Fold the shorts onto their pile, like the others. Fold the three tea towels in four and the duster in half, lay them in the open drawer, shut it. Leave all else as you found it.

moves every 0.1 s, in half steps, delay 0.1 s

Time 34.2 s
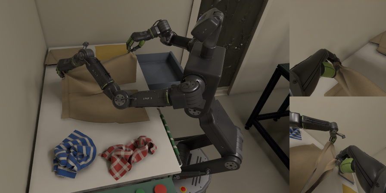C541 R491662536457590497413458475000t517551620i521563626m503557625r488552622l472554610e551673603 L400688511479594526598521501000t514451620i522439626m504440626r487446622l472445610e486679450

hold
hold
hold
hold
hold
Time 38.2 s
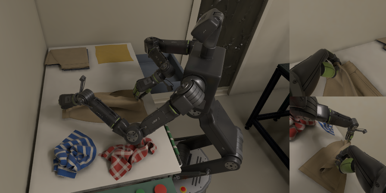C541 R506706484479597514408485463000t517551620i521563627m503557625r488552622l472554610e522666562 L407717482485579560599507515000t514451620i522439626m504440626r487446622l472445610e501705421

R510540475503496492500 L504518488502496498500
R509542477503498492500 L504518488504496499500
R509544477501496492500e505540479 L504520488
R509544477501496492500e511554481 L505518491502498500500
R509536483501498494500e513550484 L503514494502498498500
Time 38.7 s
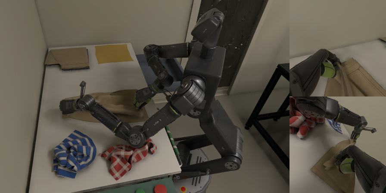C541 R508718477486598516408493460000t517551620i521563627m503557625r488552622l472554610e522675555 L408723478484577561598506518000t513451620i522439626m504440626r487446622l472445610e505708419

R508524489501498496500e510534489 L503508496
R505512495e507522495 L502504498502498500500
Re502508498
hold
hold
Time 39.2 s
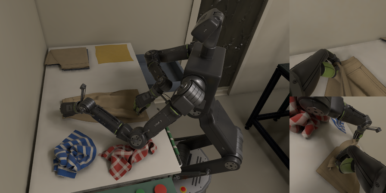C541 R508723475488598517409496460000t517551620i521563627m503557625r488552622l472554610e524683552 L408725477484576562598505519000t513451620i522439626m504440626r487446622l472445610e506709418

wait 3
Le494488489
L499494504e488474474
L500494502e485466465
Le485464465
Le485464467
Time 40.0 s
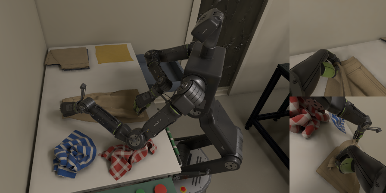C541 R508723475488598517409496460000t517551620i521563627m503557625r488552622l472554610e524682552 L408725478484577562598505519000t513451620i522439626m504440626r487446622l472445610e504705413

Le484462471
Le486462474
hold
hold
hold
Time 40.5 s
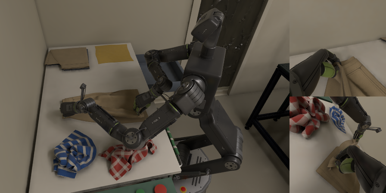C541 R508723475488598517409496460000t517551620i521563627m503557625r488552622l472554610e524683552 L408725478484576562598505519000t513451620i522439626m504440626r487446622l472445610e501696406

L500496500
hold
R505488505 L499490504
R504474511500500502500 L499480510498500502500
R501458518499500504500 L498468516495502503500
R500448526497502506500 L497460522493502503500
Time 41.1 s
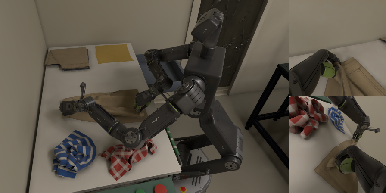C541 R508720476487598517409495460000t517551620i521563627m503557625r488552622l472554610e524682553 L408723479484577562598505519000t513451620i522439626m504440626r487446622l472445610e501696406

R500442530497502508500e494468525 L494458525494502501500
R500442530497502508500e490444527 L494458525495502503500e479480517
R497444532497502506500e489420531 L495460523495502503500
R497444534499502506500e495426534 L496462524493502503500
R497444536499502506500e503454535 L496464528493502503500
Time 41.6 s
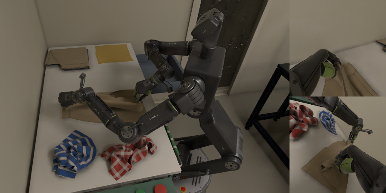C541 R506705484481597515408488462000t517551620i521563627m503557625r488552622l472554610e522669560 L406713485484580558598509516000t513451620i522439626m504440626r487446622l472445610e496692410

R497446536497502506500e507468531 L494464527493502503500
R497450536495504507500 L496468526494502501500
R494450538495504507500e513468538 L496468528493502503500
R494450540495502507500e519444547 L496466528493502503500
R494450542495502507500e523452552 L496466530493502503500
